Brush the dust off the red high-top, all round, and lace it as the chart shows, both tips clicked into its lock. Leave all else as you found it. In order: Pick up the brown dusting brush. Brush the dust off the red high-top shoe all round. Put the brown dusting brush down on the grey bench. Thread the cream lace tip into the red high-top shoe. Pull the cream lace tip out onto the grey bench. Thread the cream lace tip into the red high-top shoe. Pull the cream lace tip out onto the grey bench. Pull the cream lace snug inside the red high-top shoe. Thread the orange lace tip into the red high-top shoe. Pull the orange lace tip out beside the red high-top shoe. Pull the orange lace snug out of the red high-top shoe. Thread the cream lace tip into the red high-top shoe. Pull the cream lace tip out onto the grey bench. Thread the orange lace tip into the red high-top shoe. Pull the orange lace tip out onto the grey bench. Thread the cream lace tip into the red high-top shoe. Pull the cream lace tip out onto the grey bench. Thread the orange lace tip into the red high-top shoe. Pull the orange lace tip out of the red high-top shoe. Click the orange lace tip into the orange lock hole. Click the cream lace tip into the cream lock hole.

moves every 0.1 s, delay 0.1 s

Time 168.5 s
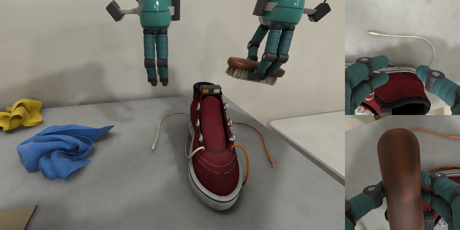C530 R549520336492599510498509400027t500478645i512521645m488523647e609480286 L494520336501599514502486599034t500526645i512475646m488475646e438458278 E488530

R507512446494500496500
R507511449494500496500
R506509459495500496500
R503507471
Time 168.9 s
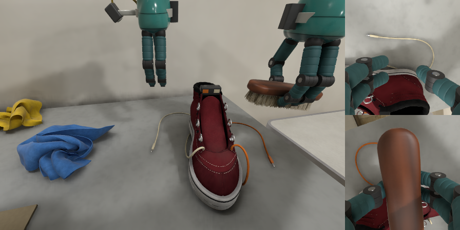C530 R552525314498600502498502400027t500478645i512521645m488523647e618481280 L493520337500599514502486599034t500526645i512475646m488475646e438458278 E488530

R501504485498500499500
hold
R500500500
hold
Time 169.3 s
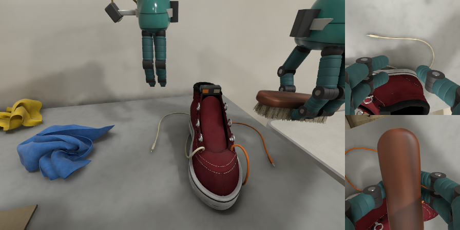C530 R553526308500600500498500400027t500478645i512521645m488523647e620481277 L494520337500599514502486599034t500526645i512475646m488475646e438458278 E488530

hold
L498500500500499500500 B500500498
L495500500 B500500495
L491500499500498500500 B500500492
L488500498500497500500 B500500489
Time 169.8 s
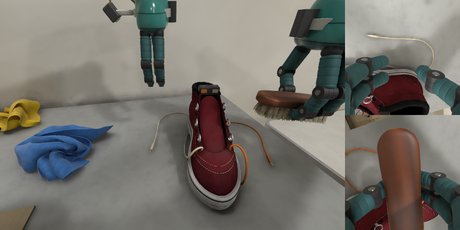C530 R553526308500600500498500400027t500478645i512521645m488523647e620481277 L493520337500599514501486599034t500526645i512475646m488475646e438458278 E488530

L486500498499497500500e489496498 B500500486
L484500498499497500500 B500500483
L482500497500496500500 B500500480
L480500496500496500500 B500500479
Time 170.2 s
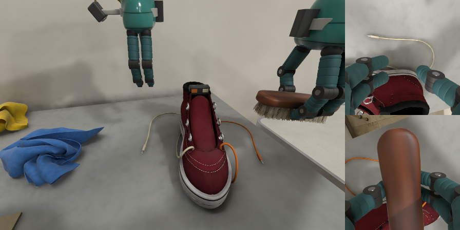C530 R553526308500600500498500400027t500478645i512521645m488523647e620481277 L487520336500599514497486599034t500526645i512475646m488475646e433457277 E488530

L479500496500496500500 B500500478
L479500496500495500500 B500500478
L479500496500495500500 B500500478
L480500495500496500500 B500500479
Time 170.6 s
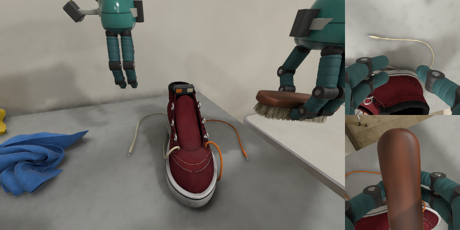C530 R553526308500600500498500400027t500478645i512521645m488523647e620481277 L478520334499599514490486599034t500526645i512475646m488475646e424457275 E488530

L481500495500496500500 B500500480
L483500495500496500500 B500500481
L485500496499496500500e489496495 B500500483
L487500496499497501500 B500500485
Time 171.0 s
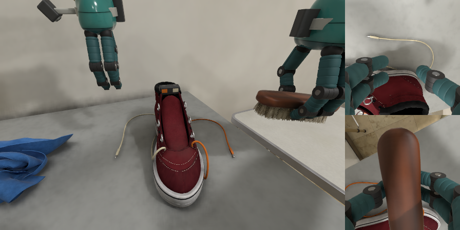C530 R553526308500600500498500400027t500478645i512521645m488523647e619481278 L469520332498599514483486598034t500526645i512475646m488475646e417457272 E488530

L490500497500498501500 B500500488
L493501498500499500500 B500500492
L496500499 B500500496
L498500499500499500500
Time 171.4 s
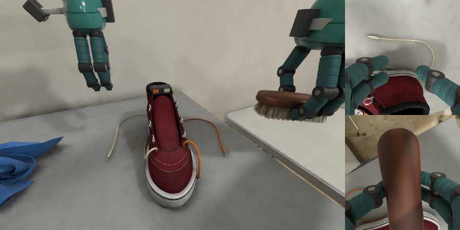C530 R553526308500600500498500400027t500478645i512521645m488523647e620481278 L465520331497599514481486597034t500526645i512475646m488475646e414456271 E488530

hold
hold
hold
R497502497500509500500e501493501
R494504493499521501500
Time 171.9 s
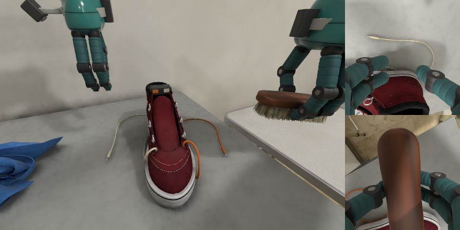C530 R553526308500600500498500400027t500478645i512521645m488523647e620481278 L465520331497599514480486597034t500526645i512475646m488475646e413456271 E488530

R490506488499534502500e500500500
R487509485498544503500
R486510483497550503500
R486511482496552502500
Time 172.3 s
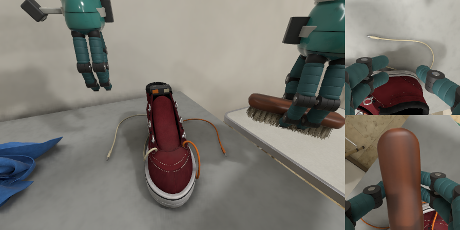C530 R550528304498600499462499407027t500478645i512521645m488523647e620481278 L465520331497599514480486597034t500526645i512475646m488475646e414455270 E488530

R485511483496552502500
R485511483496552501500
R486510483495551501500
R486510483495552501500
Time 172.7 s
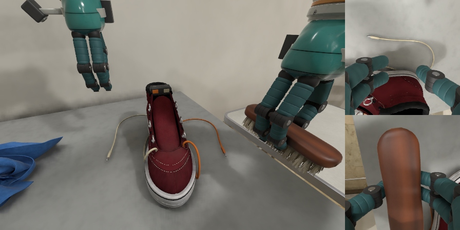C530 R543534296494600496406493468027t500478645i512521645m488523647e617487278 L465520331497599514480486597034t500526645i512475646m488475646e414456271 E488530

R485511482494552501500
R485511482494551501500
R486510483493551500500
R487510484493549500500
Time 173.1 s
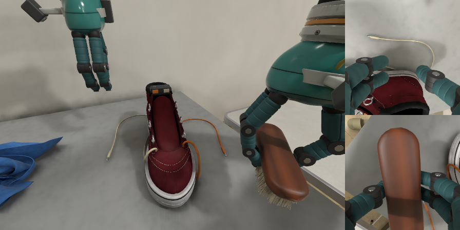C530 R536538288489599494410493542027t500478645i512521645m488523647e614495278 L465520331497599514480486597034t500526645i512475646m488475646e414456271 E488530

R489508487494539500500
R492505491496527500500
R496502495498514500500
R499501498499505500500
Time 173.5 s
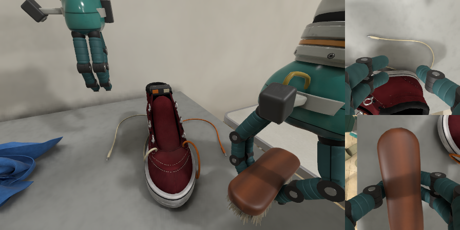C530 R531541283486599493448499585027t500478645i512521645m488523647e611502276 L465520331497599514480486597034t500526645i512475646m488475646e414456271 E488530

R500500500
hold
R500500500
R501504497
